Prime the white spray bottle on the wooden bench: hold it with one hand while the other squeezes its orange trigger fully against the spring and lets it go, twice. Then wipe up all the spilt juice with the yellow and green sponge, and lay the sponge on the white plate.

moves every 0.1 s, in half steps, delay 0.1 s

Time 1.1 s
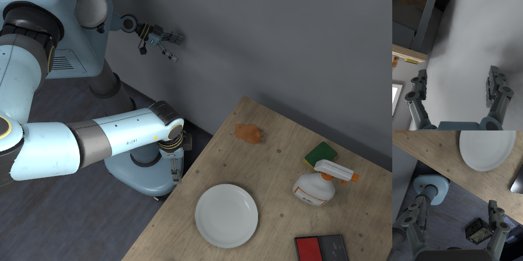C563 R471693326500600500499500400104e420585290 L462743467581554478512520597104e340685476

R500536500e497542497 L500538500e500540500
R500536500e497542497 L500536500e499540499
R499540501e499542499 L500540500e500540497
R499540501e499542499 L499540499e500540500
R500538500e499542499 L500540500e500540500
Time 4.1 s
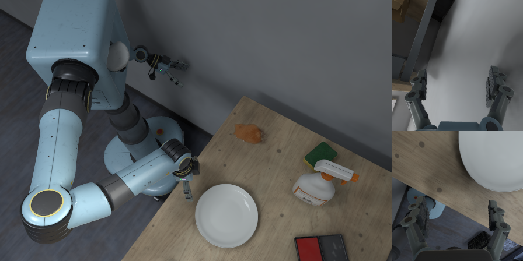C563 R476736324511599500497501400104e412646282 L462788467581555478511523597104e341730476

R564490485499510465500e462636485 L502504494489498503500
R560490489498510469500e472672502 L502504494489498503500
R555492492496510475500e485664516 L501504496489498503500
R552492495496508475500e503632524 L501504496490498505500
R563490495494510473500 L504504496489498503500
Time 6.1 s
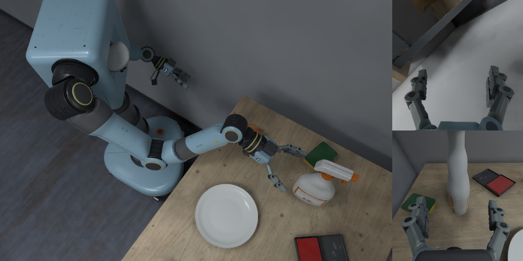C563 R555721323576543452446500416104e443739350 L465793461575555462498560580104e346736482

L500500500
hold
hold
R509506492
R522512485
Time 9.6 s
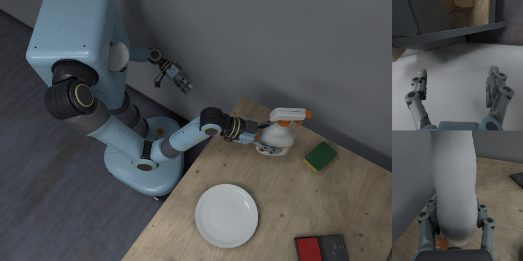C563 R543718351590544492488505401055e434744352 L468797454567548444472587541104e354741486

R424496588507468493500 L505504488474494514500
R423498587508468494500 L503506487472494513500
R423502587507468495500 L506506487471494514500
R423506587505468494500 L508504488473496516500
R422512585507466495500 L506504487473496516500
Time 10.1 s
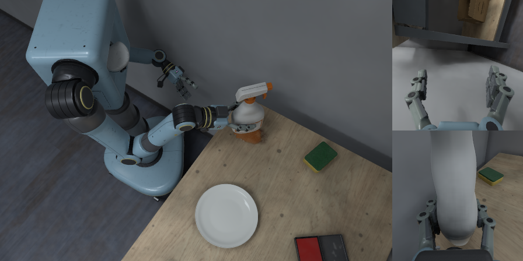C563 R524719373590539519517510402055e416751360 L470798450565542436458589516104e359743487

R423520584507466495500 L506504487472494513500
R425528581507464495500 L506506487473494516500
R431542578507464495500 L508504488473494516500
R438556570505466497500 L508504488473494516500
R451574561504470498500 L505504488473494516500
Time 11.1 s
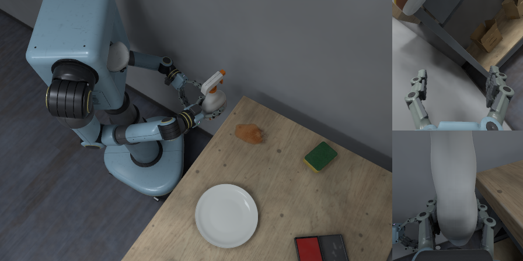C563 R497753407570533563564510424055e380750377 L474801444563524426436569468104e368748486

R489604525493488499500 L508504491473494516500
R490604526494488498500 L509504490473496516500
R493606526496490499500 L509504490472496513500
R494604524496490499500 L509504492472496513500
R493604523494490498500 L509504492473496516500
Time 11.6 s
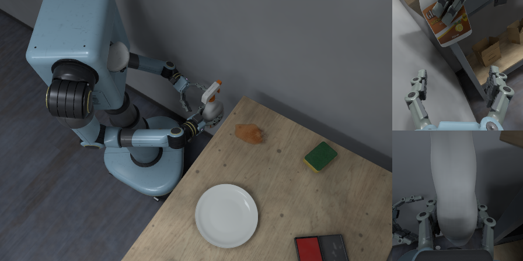C563 R495781414564535568572505430055e379750377 L477802441564514424429549449104e373749485

R492606525494490498500 L511502494473496516495
R492606525493490499500 L511502494473496516500
R492606525494490500500 L511504497473496516490
R490604526493490502500 L511504497473498516500
R489604525492490501500 L511504497473498516494
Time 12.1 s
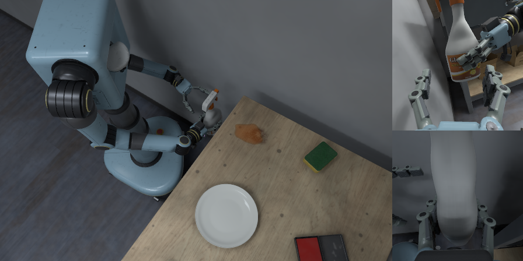C563 R494810420558537572578500437055e388752376 L480803440566504425426523437093e379751483

R490600523492490501500 L512502495474498514500
R491592522490492502500 L511502497477498514500
R494568516492494503500 L508500497484498509500
R494544510495496503500 L504502498489500506500
R496520504
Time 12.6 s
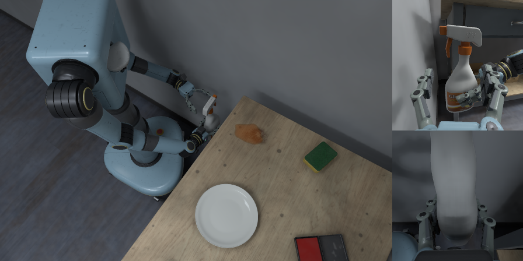C563 R492833426553543573582496443055e405752376 L483804439567496426426501433088e385752482

hold
hold
R497496500
L501498499500500500497
L508498488
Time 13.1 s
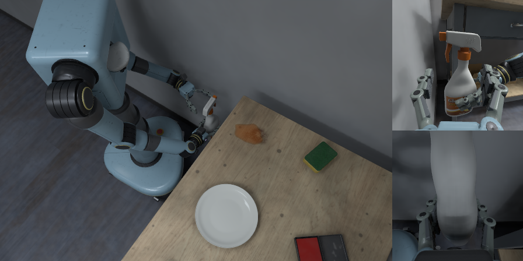C563 R492835426552544573583496444055e408752376 L483804439567496425425500433088e386752482

L518496476499500499496
L530496460500502497500
L539494449500504497500
L536496454
L526498467501502499460
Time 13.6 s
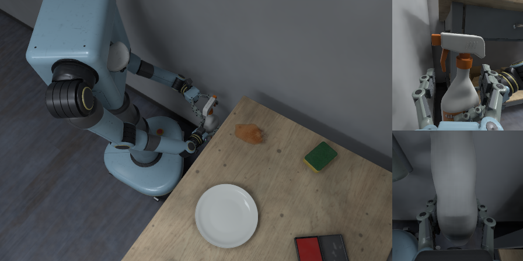C563 R492835426552544573583496444055e407752376 L490803430565494424424500435082e392753478

L509498481501500499460
L498498490500500500463
hold
L496500499
hold
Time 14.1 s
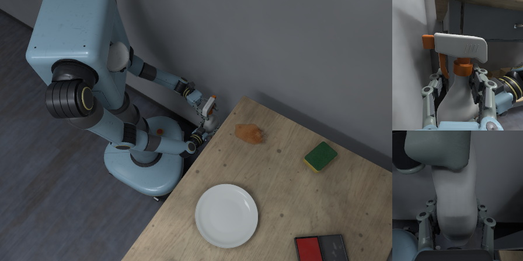C563 R492835426551544574584496445055e408752376 L492803426564494424424501435045e396753475

L499500501501498499490
L499500501501498499490
L500500503500498500490
hold
hold
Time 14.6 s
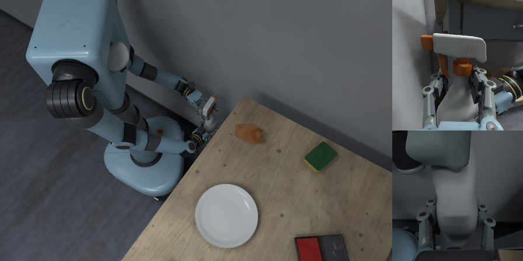C563 R492835426551544574583496445055e408752376 L492803426564494423423501436044e397753475

R500496497
hold
L499498501501496499533
L500498503
L502500504501498501534
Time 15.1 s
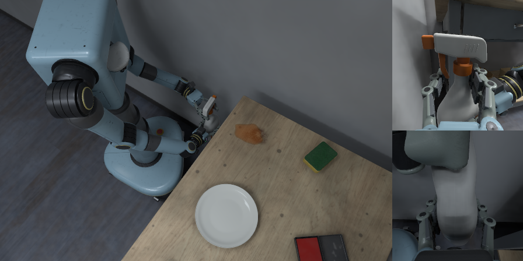C563 R492834426552543574583495444055e408752376 L492803426564493424424501435053e397753475

hold
L501498501
hold
L499498499500500497460
L497500497500500497460
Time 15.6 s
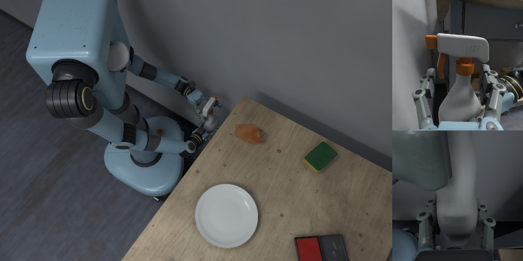C563 R492835426552544573583496444055e408752376 L492803426565494424424501435081e396753475

L496500496500500500461
hold
hold
hold
L501498501500498500490
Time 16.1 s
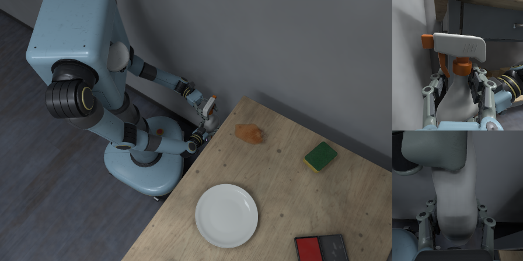C563 R492835426551544574584496445055e408752376 L492803426564494423423501436045e396753475

L499498501500496500490
hold
hold
hold
L501498501500496500540
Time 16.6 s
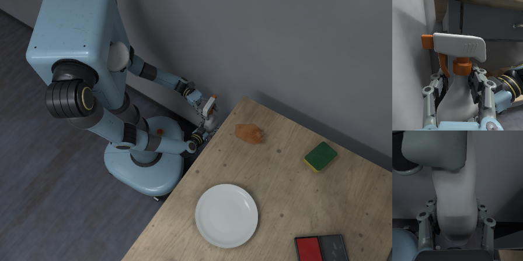C563 R492835426551544574584496445055e408752376 L492803426564494423423501436044e396753475

L503498503500496500540
L504498504501498499539
L499500504
L494500513
R500494500 L479502524
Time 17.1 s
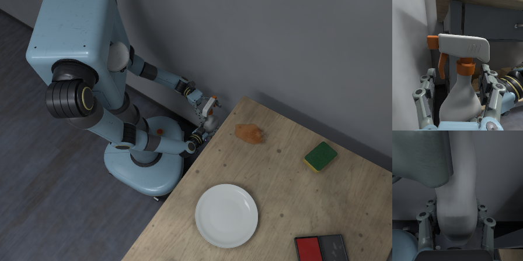C563 R492835426552544573583496444055e408752376 L492803427564494424424501435086e397753475

R500480497501500499500 L457502542
R502462491504502498500 L438504552
R503436484508504499500 L422504546
R503414479508508499500 L417500530
R504398474508510499500 L432500517
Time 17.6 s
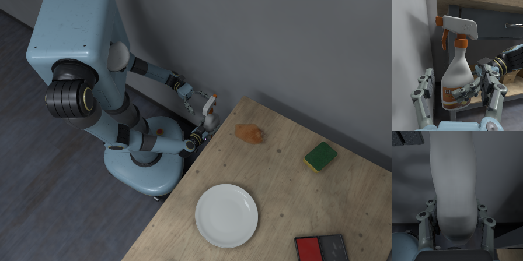C563 R493825424553541574581498442055e401752376 L478804437564494424424501435086e385752482

R507388474508510499500 L455500508
R510386474508510499500 L479500503
R508386475508510499500 L493498499500500500500
R506388476507510501500
R506388476509512502500
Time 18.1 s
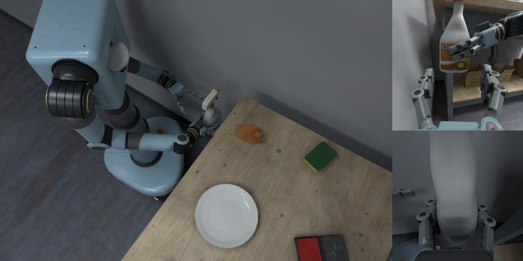C563 R494797417559538571576503435055e385751376 L469804439565494424424501435086e377750483

R506386476507512501500 L500500500
R506386476507510501500
R506388476506510502500
R508388475506512502500
R510386474506512502500
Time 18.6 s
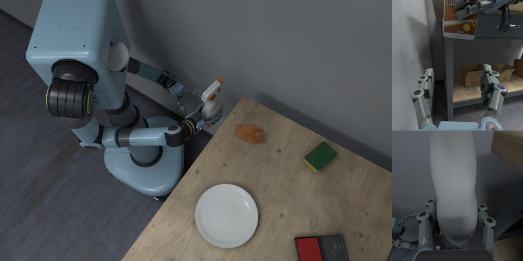C563 R495769410565538566568510428055e378750377 L469804439565494424424501435086e377750483

R513386474506512500500
R515388471506514500500
R518390468506518500500
R523394462504520501500
R530398454503522500500
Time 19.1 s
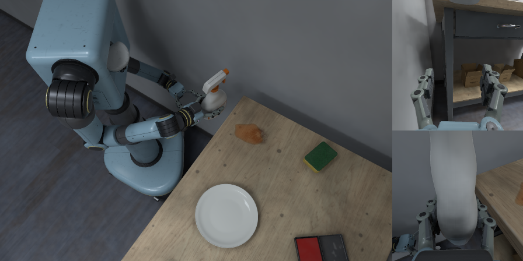C563 R498741402572537558557515419055e382751376 L470804439565494424424501435086e377750483

R543410442499526501500
R554424433497530503500
R565440427496532502500
R572452422492532501500
R574462416490532502500
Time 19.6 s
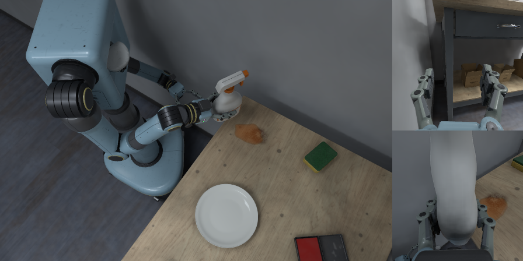C563 R511722385583541538535516408055e402753365 L470804439565494424424501435086e377750483

R576468415493532502500
R576476415493532502500
R574480413492530503500
R573482412493528505500
R571486411493528505500
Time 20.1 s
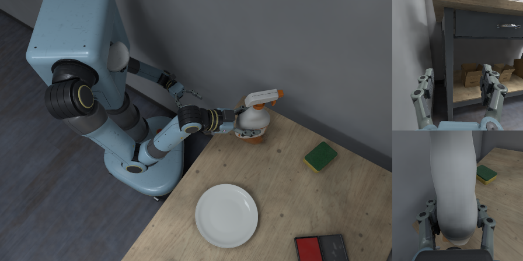C563 R531717363588546512507511401055e423748351 L470804439565494424424501435086e377750483

R573488409492528506500
R571490411492528506500
R571490411493528507500
R570492409492528506500
R567494410493528505500
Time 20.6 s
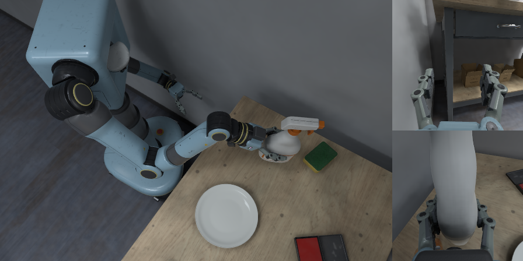C563 R550716339584553487482506402055e440739343 L470804439565494424424501435086e377750483

R564500410493528502500
R561506407491530495500
R557512406491530489500
R548524409491528486500
R539532420489522485500
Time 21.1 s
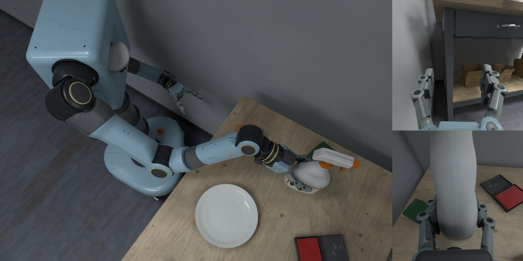C563 R566720315578550463456501410055e451730340 L470804439565494424424501435086e376750483

R524538446489514488500
R511536472494506492500
R504530490
R500520497499500499500
hold
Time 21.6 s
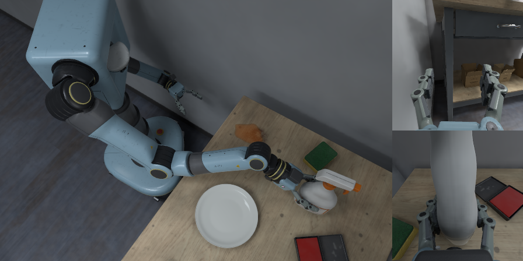C563 R571730305578543454448500414055e451730339 L470804439565494424424501435086e376750483

R499504501500500500540
R500504500500500500540
R500502500499500499540
R500500500499500499535
hold
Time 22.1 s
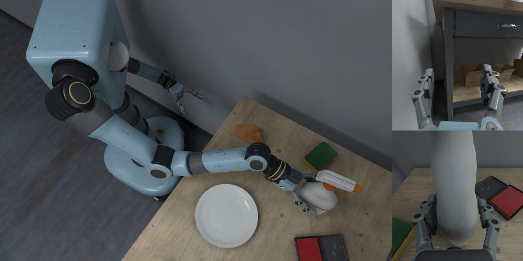C563 R571731305578542453448500414082e451730340 L470804439565494424424501435086e377750483

hold
hold
hold
R488492508499500501506
R474484514500500503500
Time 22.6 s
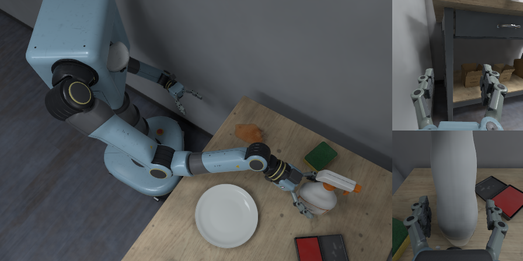C563 R571731305578542453448500414100e451730340 L470804439565494424424501435086e377750483

R462472522502500507500
R456462525502498515500
R457458534503492524500
R460456542505486528500
R466460556506480529500
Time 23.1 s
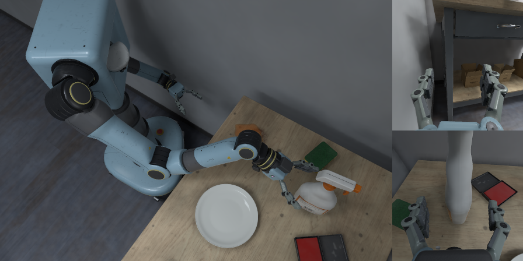C563 R561723312573552457452495412104e449732339 L469804439565494424424501435086e377750483

R476466569507476528500
R490476574510474525500
R503486572511472523500
R517494566510472522500
R529502561510470519500
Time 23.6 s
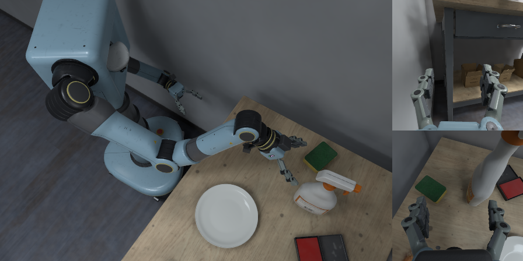C563 R557717330567571477475493404104e456727343 L469804439565494424424501435086e377750483

R541508550509468516500
R550514537511468515492
R557518524511466512500
R560522516512466508500
R558524506512468505500
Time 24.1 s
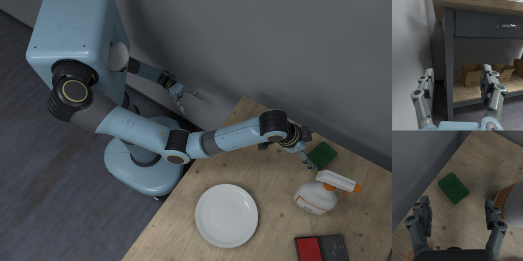C563 R570720340559581502504500400096e467715346 L470804439565494424424501435086e377750483

R552522498510472504500
R541518493509478502500
R527512494506486500500
R512504495504494498500
hold
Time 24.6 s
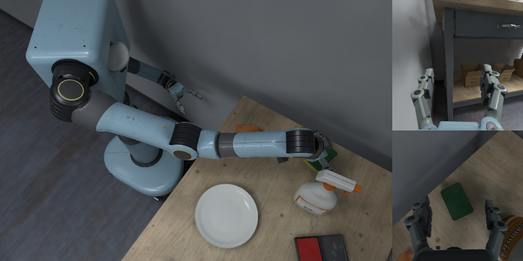C563 R581726340554582520524508403096e474699344 L470804439565494424424501435086e377750483

hold
hold
R500510500
R501522501
R503542505
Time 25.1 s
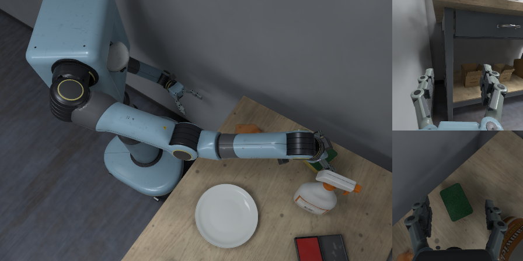C563 R581727340554582521524508403096e474699343 L469804439565494424424501435086e377750483

R506554508
R506558508
R505550507499498499486
R502538504
R500526503500500500500
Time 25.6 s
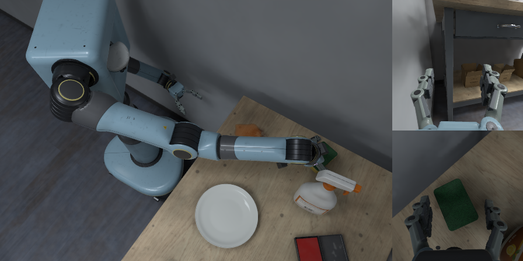C563 R583740342554582521525508404091e474701345 L470804439565494424424501435086e377750483

R500512503
hold
hold
R499500499500500500460
R499500499500500500460
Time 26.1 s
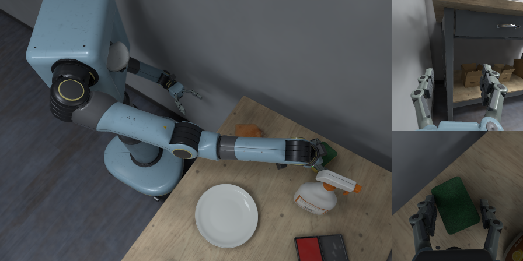C563 R583743342554582521525508404082e474702345 L469804439565494424424501435086e377750483

R500500500500500500460
R500500500500500500465
hold
hold
hold
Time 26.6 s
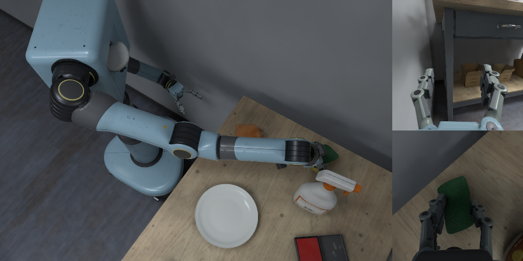C563 R583742342554581521525508404044e474702345 L469804439565494424424501435086e377750483

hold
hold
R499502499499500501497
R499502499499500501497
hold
